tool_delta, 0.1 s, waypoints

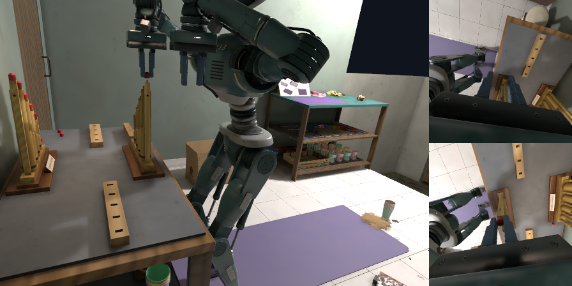R -203 97 879, 1 100 1, -91 1 -40, 15. L -53 91 736, 0 100 1, -91 0 -42, 31. Base. Camera 456, 3 33 94, 100 -8 0

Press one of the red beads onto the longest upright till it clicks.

R498500502500500501485 L500500501500501501500 B500500500
